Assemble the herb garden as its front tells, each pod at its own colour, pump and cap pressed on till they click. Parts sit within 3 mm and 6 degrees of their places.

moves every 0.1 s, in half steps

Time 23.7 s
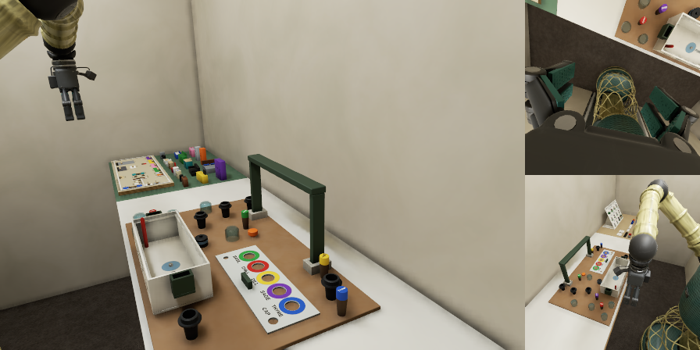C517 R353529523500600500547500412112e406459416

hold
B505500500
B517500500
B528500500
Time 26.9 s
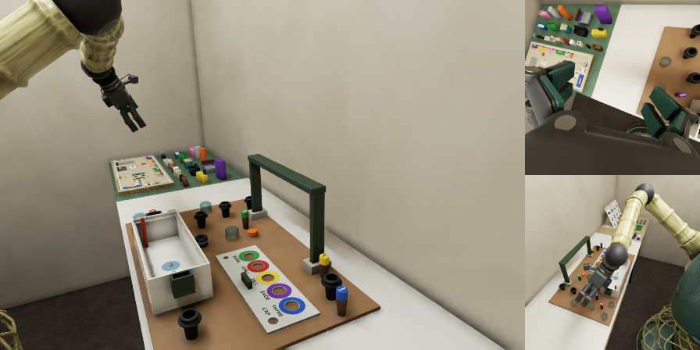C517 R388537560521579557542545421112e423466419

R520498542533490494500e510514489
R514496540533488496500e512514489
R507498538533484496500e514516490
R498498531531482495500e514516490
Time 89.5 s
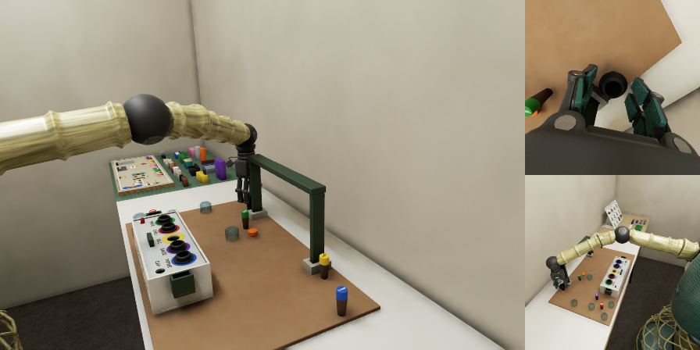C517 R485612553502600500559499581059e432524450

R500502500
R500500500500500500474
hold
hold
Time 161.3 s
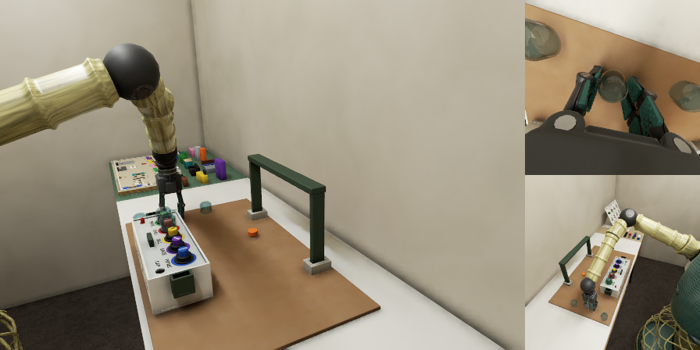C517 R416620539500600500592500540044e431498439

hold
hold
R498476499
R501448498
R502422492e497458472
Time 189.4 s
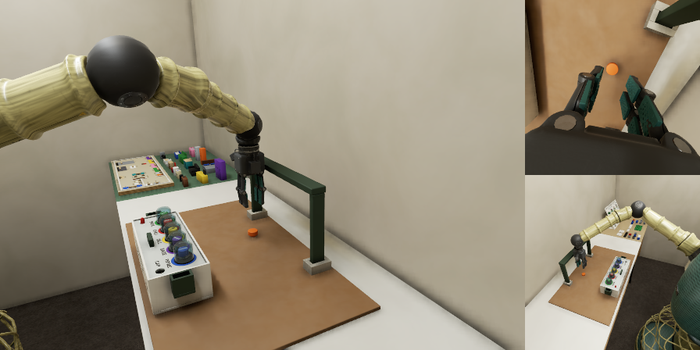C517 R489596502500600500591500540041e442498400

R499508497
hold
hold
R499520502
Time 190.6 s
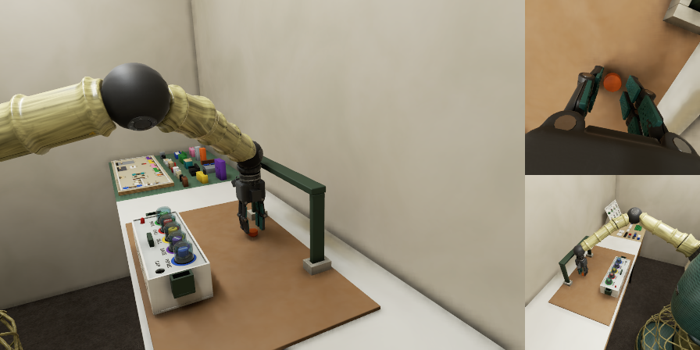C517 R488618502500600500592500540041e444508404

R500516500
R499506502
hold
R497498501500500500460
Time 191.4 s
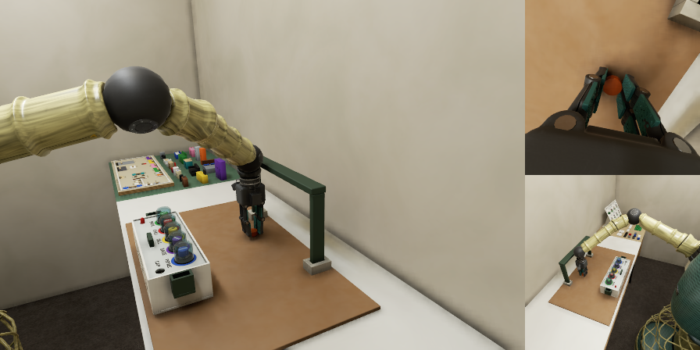C517 R488620502500600500592500540028e444509404

hold
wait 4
R501476498e499492489
R501450498e497478484
R500420500e493462483
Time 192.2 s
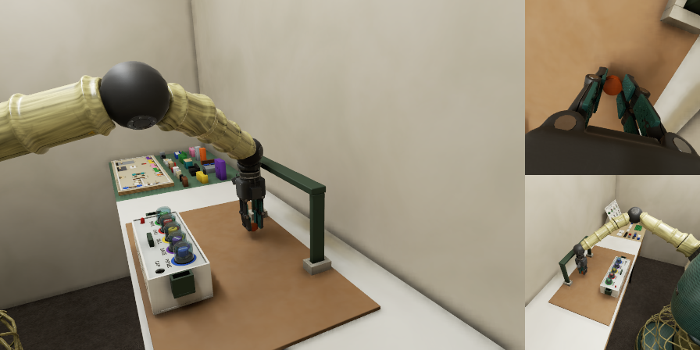C517 R489613502500600500592500540028e444507403

R497404501e490454484
R499392502e487446483
R501392498e486446485
R493398489500502500500e485446476
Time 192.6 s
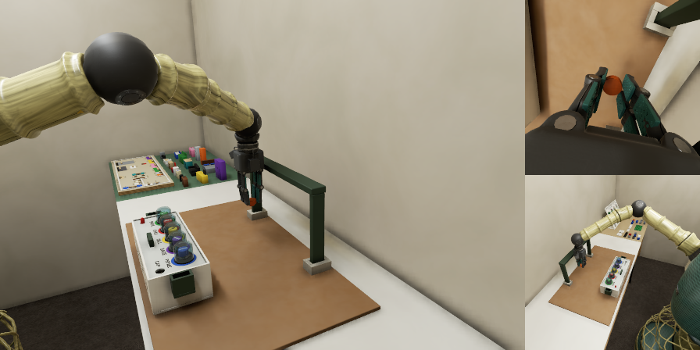C517 R488590502500600500592500540028e441496399

R483408474500508500500e483446461
R465442445500516500500e485454436
R452474420500522500500e487462416
R443498408499524502500e486470407
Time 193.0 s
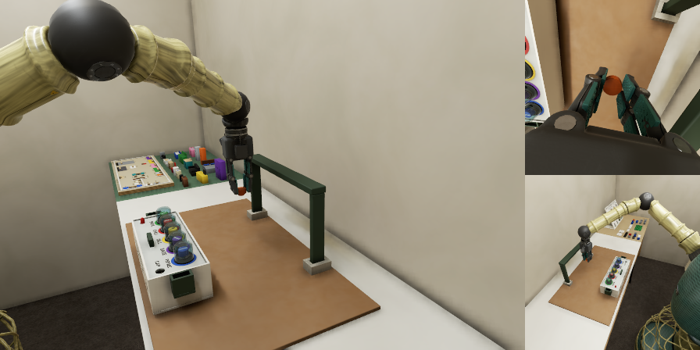C517 R480580488501600501596499528028e438486385

R442500408499524502500e481472408
R442504408497526501500e479478407
R442502408497526501500
R440502405499526502500
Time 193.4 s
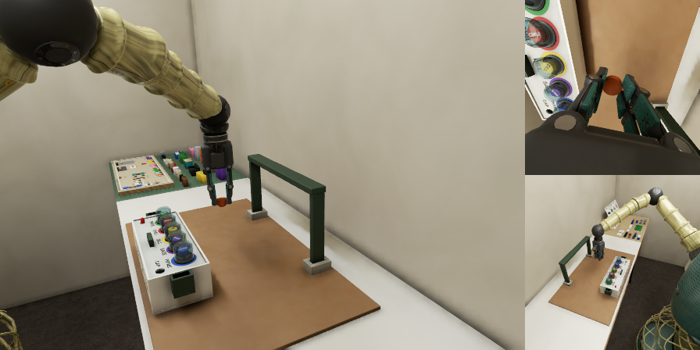C517 R468580469501600500599499510028e433480365

R442502406499526502500e470488404
R442502406499526502500e468496404
R442502406499526502500e464498404
R440502407497526501500e461502406
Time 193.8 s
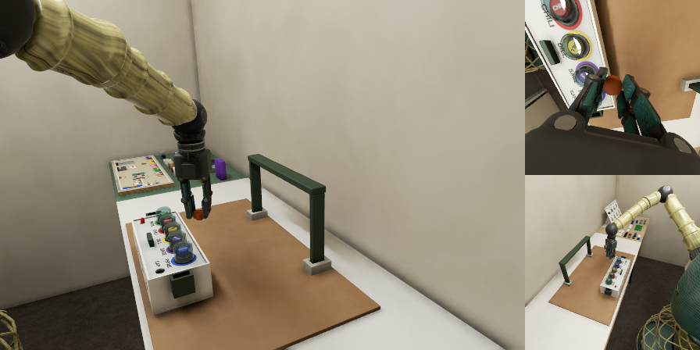C517 R455581449501600501600499491028e426478344

R440502407497526501500e459508405
R442502408497526501500e456514402
R443504408499526502500e454522401
R445514415499524502500e456530408
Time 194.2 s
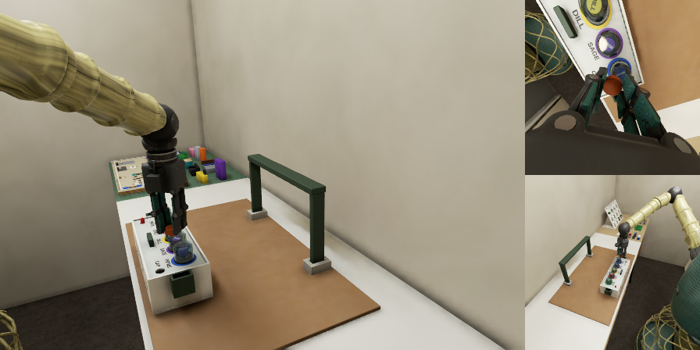C517 R443581429500600501596500472028e416481322

R454524426497520501500e464536423
R471534453497512501500
R488538479
R496528494498502499500
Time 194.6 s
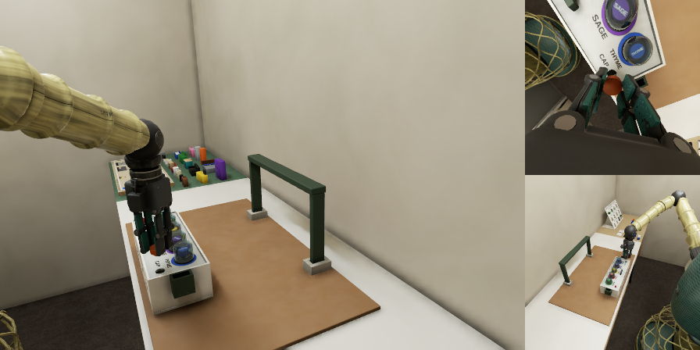C517 R438588420500600500594500465028e411488311

hold
hold
hold
R501514503
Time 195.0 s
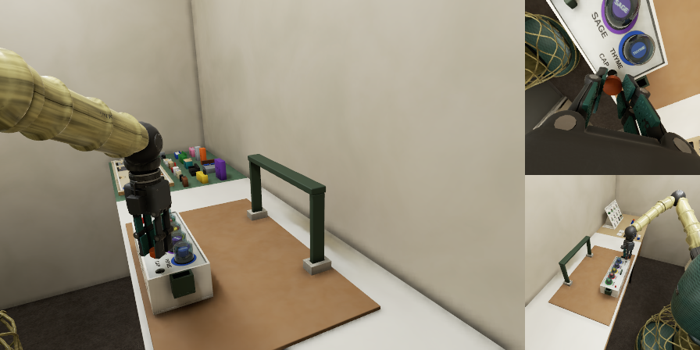C517 R438589420500600500593500464028e411488312

R501530503
R499536502
R498534499
R498526499e510514503
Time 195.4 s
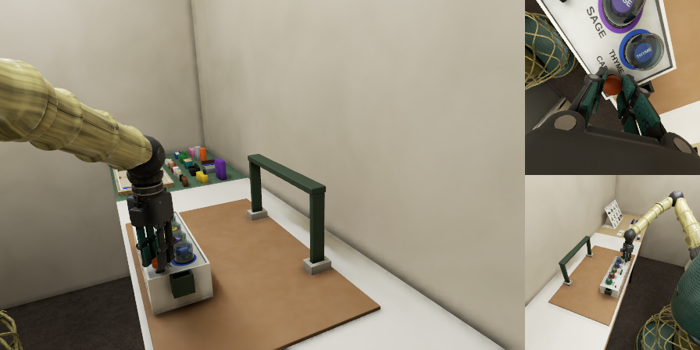C517 R438597420500600500593500464028e414489314

R497518501
R499510502
hold
hold
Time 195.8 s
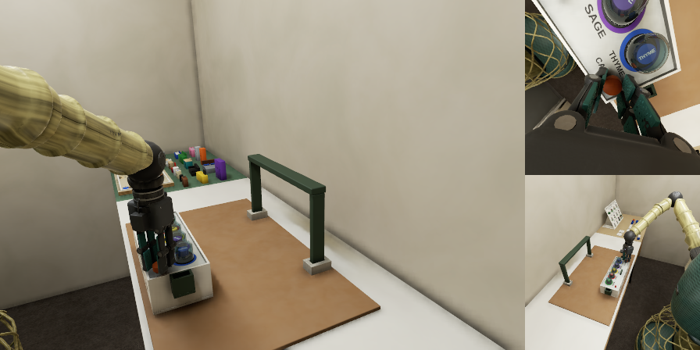C517 R438599421500600500593500464028e415490314

R498498499
hold
hold
R499504502
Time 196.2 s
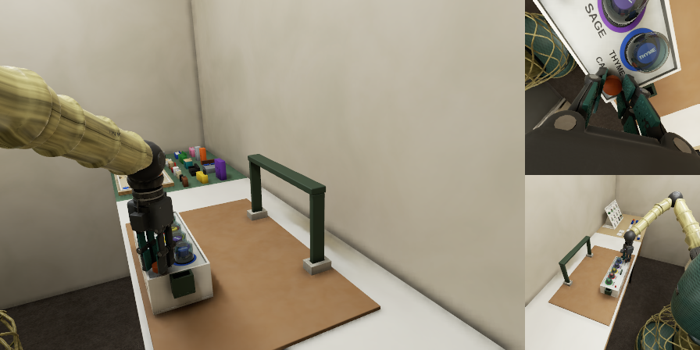C517 R438599420500600500593500464028e415490314

R499508502
R500512500
R500514500
R498516499
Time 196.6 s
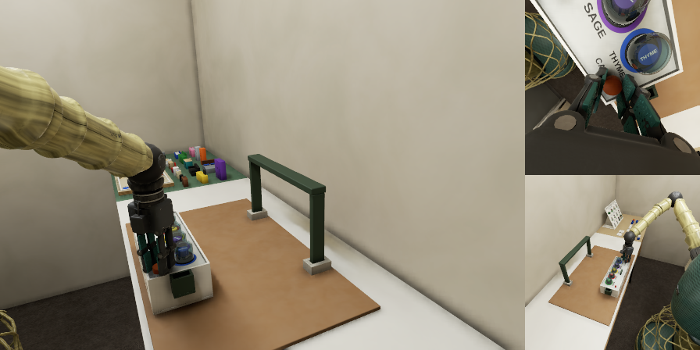C517 R438600421501600500593499464028e415490315

R500520500
R500524500499500502500
R500526500
hold
hold
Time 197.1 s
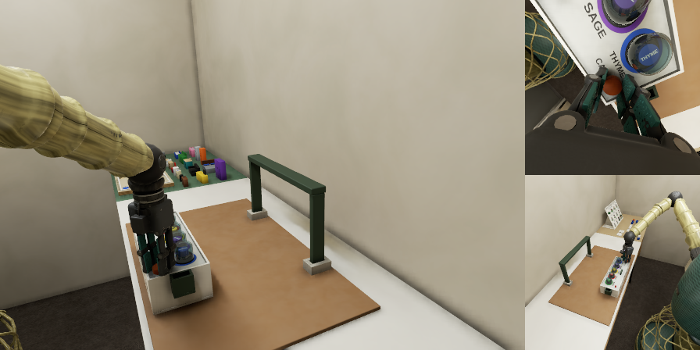C517 R438600421500600500593500464028e416490315

R500518500
R500508500
R500502500
R500496500
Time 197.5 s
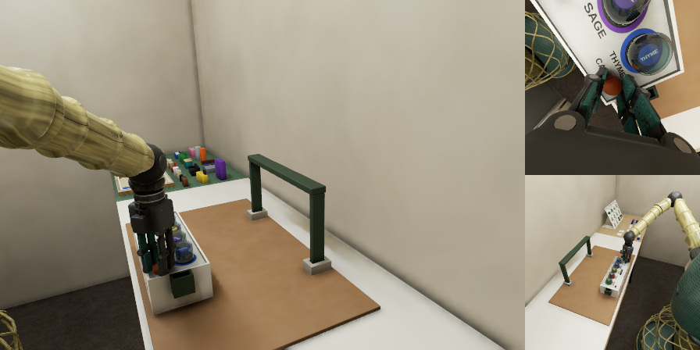C517 R438600421499600500593501464028e415490315

R500494500
hold
hold
hold
R500502500
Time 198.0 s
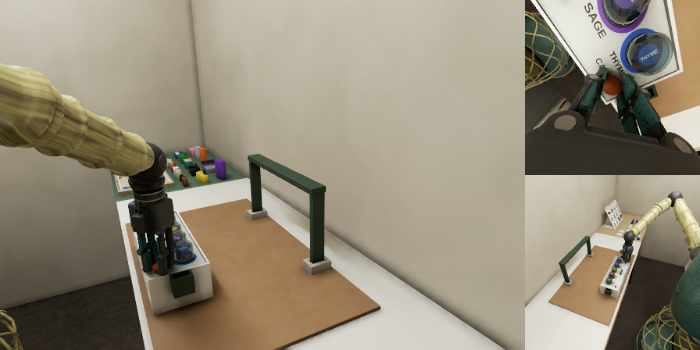C517 R438599420500600500593500464028e415489315

R500504500500500500510
hold
hold
R497500501
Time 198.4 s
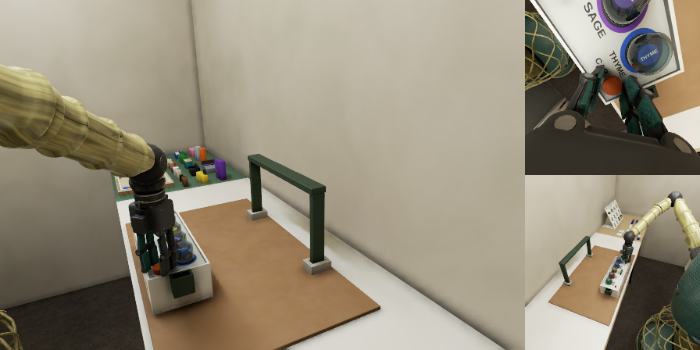C517 R438600420499600500593501464038e415490315

hold
hold
hold
R499476502e493502489
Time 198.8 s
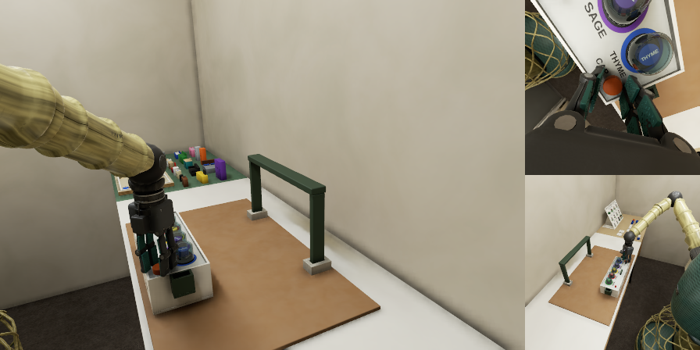C517 R438600420499600500593500464038e415490315

R503452503500500500534
R516434516500496500500
R531428533500490500500
R550440554500484500500e518464550
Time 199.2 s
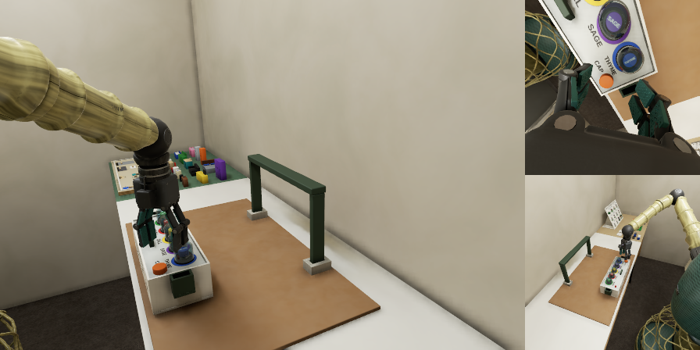C517 R442585425500600500595500469072e414485316

R565458567500480500500e532470571
R571468573500480500500e537474581
R571470573500480500500e536480579
R571468573501478498500e533484580
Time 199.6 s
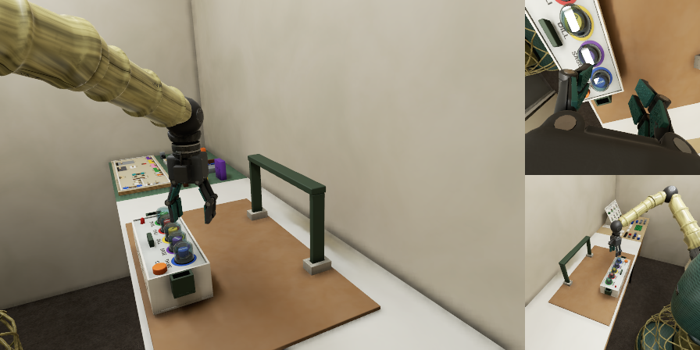C517 R458578440499600500599501484072e421479332

R571468573501478498500e530488577
R571468573501478498500e530494577
R572470571501478498500e528498576
R572470571500478500500e527500578
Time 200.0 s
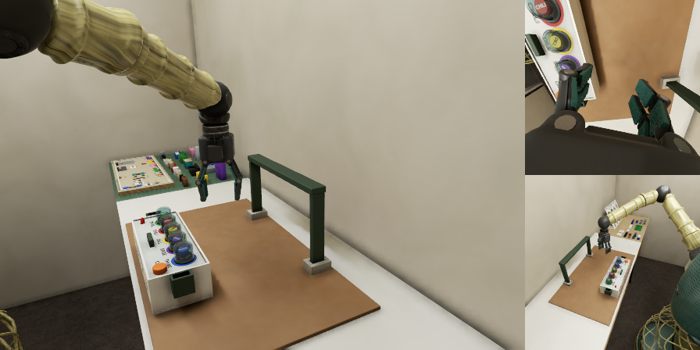C517 R473571456499600499600501501072e427477349

R572470571500478500500e525504578
R571468573501478498500e523504579
R571468573503480499500e522508581
R572468571501480498500e520512582
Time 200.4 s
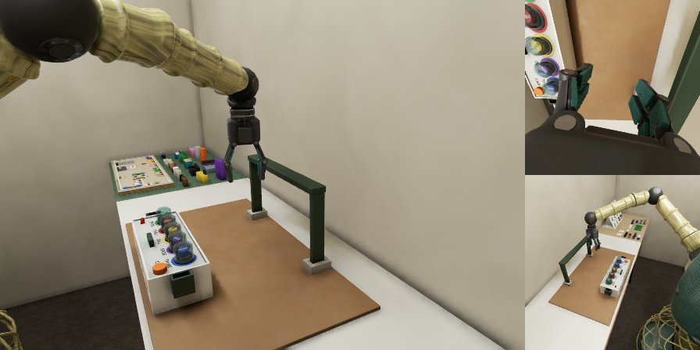C517 R489564471499600500599501517072e433479367

R572470571501478498500e519516586
R573470572501478498500e515518589
R572470571501480498500e514520593
R566472568501480498500e510524592
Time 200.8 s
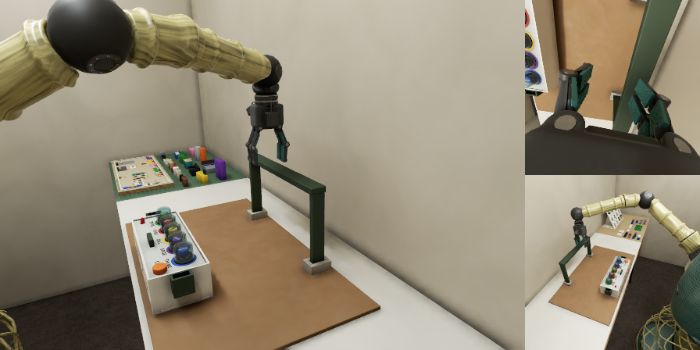C517 R504557487499600500595501532072e437483387

R561480560501482498500e508528585
R542502541501488498500
R522522522501494498500
R510520507
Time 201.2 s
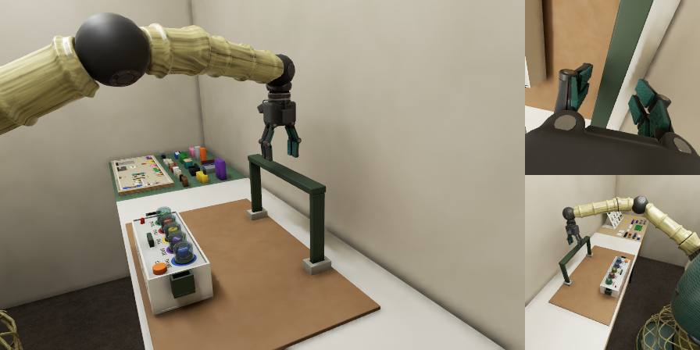C517 R512558495499600500592501540072e438489401

hold
R501500498499500497500
R498498499
R497502501
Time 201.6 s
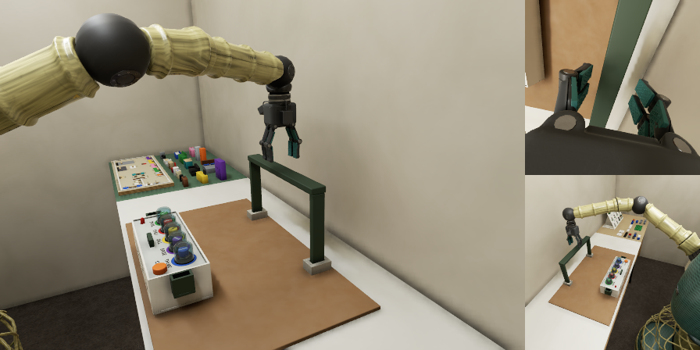C517 R512558495500600500592500540072e438489401

R498516499501500498500
R496530499503498499500
R496536499
R498536499
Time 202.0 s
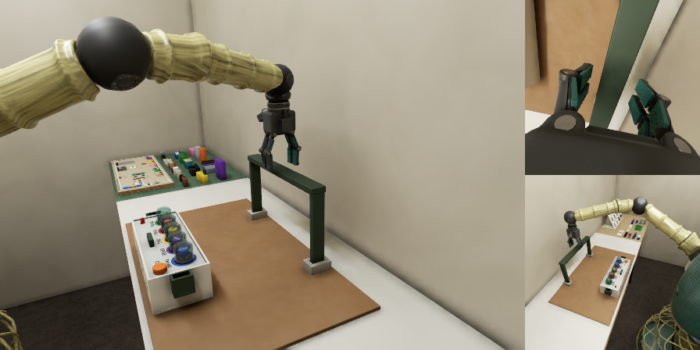C517 R512565494500600501591499541072e439490400

R499530502
R499522502
R498516499
R498512499
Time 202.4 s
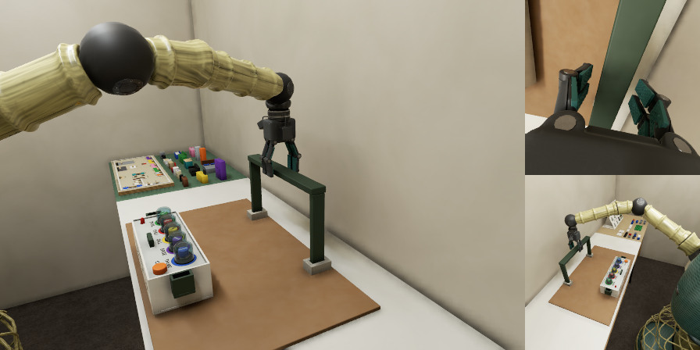C517 R512570494500600501591499541072e440492400

hold
hold
R499498502500500500460
R500498500500500500460
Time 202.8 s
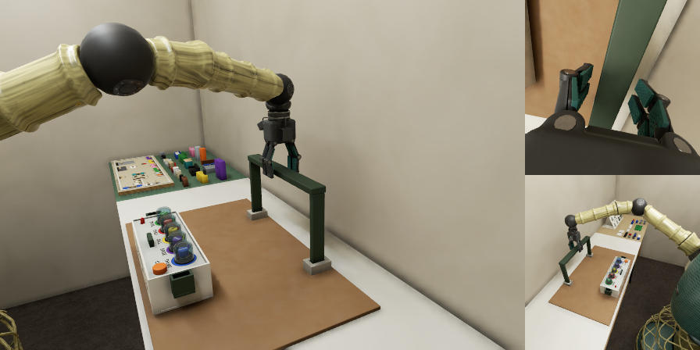C517 R512570495500600501591499541064e440492400

R498500499500500500460
R498500499500500500460
R499500502500500500490
R499500502500500500490
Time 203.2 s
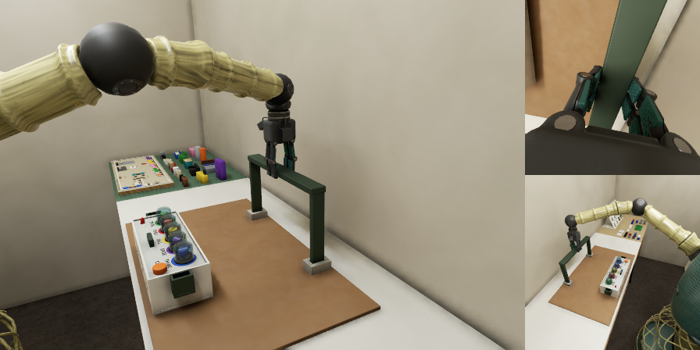C517 R512570494500600501591499541043e440492400

R499500502500500500490e503508497
hold
hold
hold
hold
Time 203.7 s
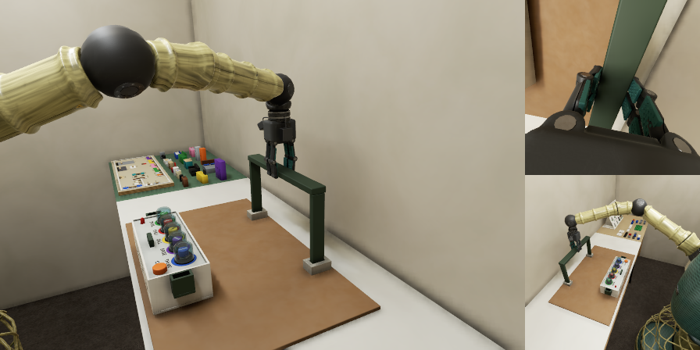C517 R512570494500600501591499541043e440493400

R497480501
R498454499
R494424498
R482408492
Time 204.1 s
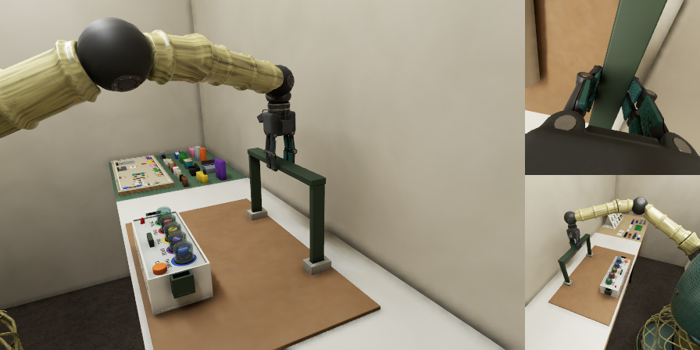C517 R512562494500600501591499541043e439489400

R454422481e484452457
R426450468e483454429
R412468459500500500500e482456420
R409474456e480460420
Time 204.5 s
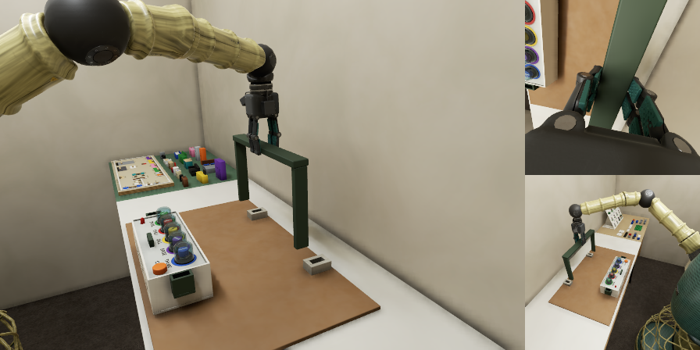C517 R498550488501600501591498540043e435479387

R406478459e478466424
R404480459e478470426
R405478457e475472429
R405478457e474474431
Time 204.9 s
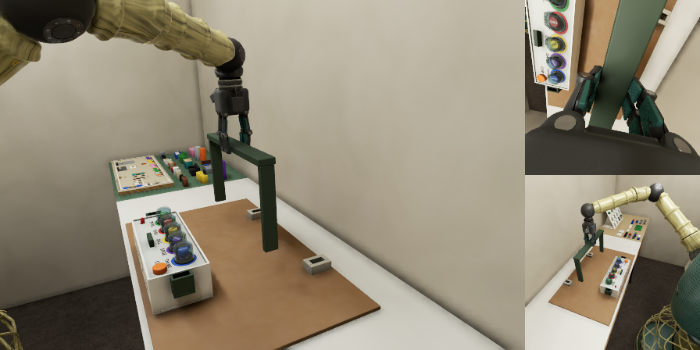C517 R478546479501600501591498541043e429472370

R406478459e473478434
R406478459e472478436
R406478459e472482438
R404478459e471484440
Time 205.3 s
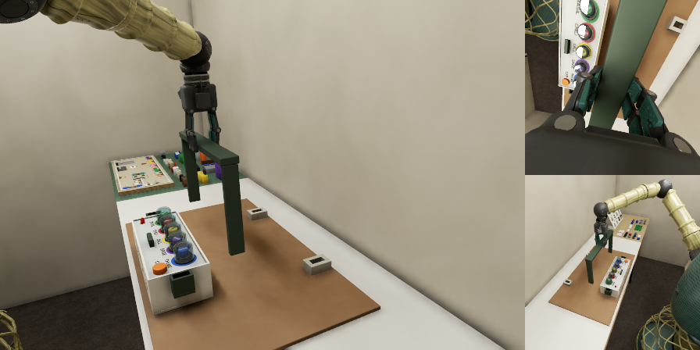C517 R458542470501600501591498540043e423467356

R407480457e470486442
R407480457e470486442
R412484461e472490449
R423490467e478494457
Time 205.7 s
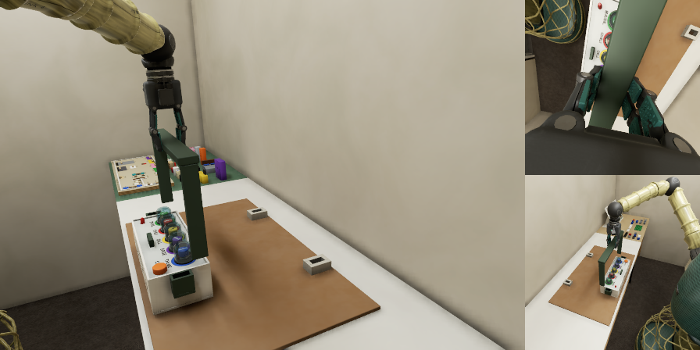C517 R438539461501600501591499541043e417464344

R448508479
R474522489
R490520497
hold
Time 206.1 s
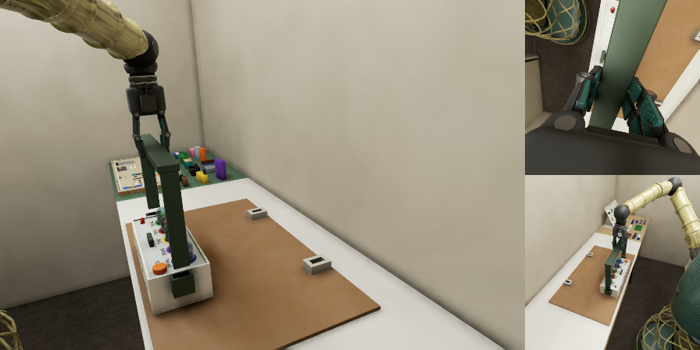C517 R431542458500600501591499541043e416465341

hold
hold
hold
hold
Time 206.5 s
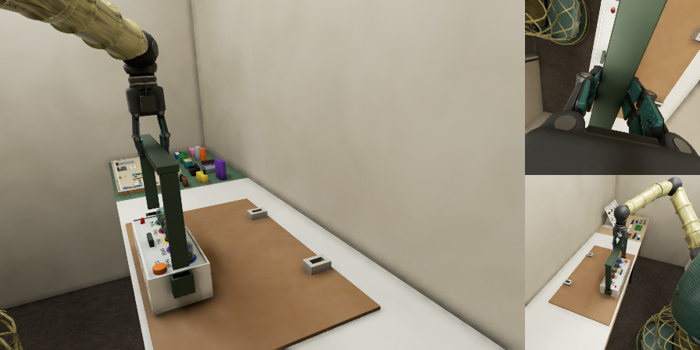C517 R431542458500600501591499541043e416465341

R498508499
R498518499
R497522501
R499520502
